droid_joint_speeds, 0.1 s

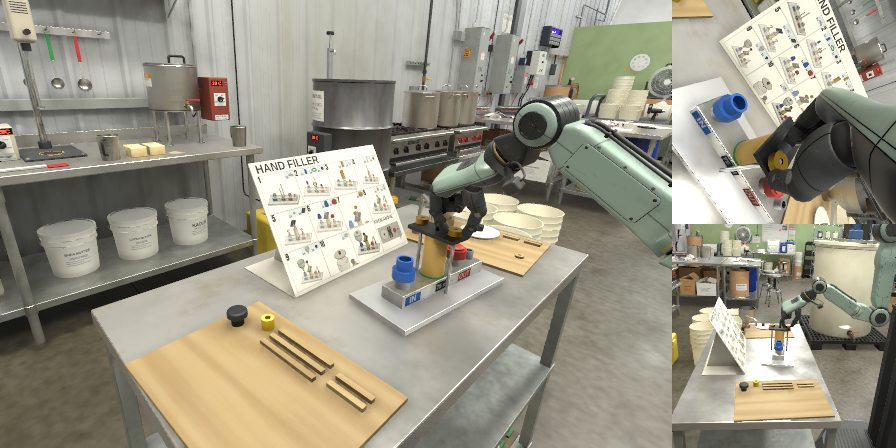R joints 0 -9 129 -7 -78 -22, 509 -24 167, 11 -32 -94, 97 25 3, 13, tips 18 32 148, 21 75 150, 8 54 76, -13 51 68. Torso joints 789. Base. Camera 121 613 437, 71 -60 -36, -64 -77 3

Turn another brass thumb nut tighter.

[0.11, -0.03, 0.03, 0.19, 0.02, -0.22, 0.88, -0.003, -0.010, 0.003, 0.001, 0.012, 0.006, 0.000, 0.000, 0.000, 0.000, 0.000, 0.000, 0.000, 0.000, 0.000, 0.00]
